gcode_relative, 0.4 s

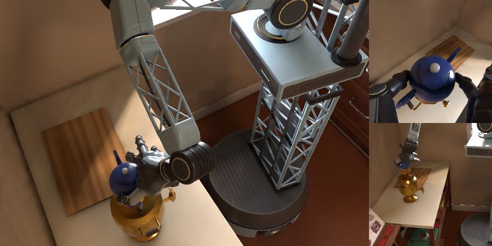R 664 289 1149, 55 -42 -72, -59 -81 2, 101, tips 0 -59 176, 30 125 157, 0 65 179, -30 124 157. Camera 646 802 2077, -17 -56 -81, -94 34 -4

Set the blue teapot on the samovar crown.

G91 G1 X0.0 Y0.1 Z0.0 A0.0 B0.0 C0.0 S130.9
M100 (thumb) 0.0 -37.5 -0.6
M100 (middle) 0.0 40.1 -2.0
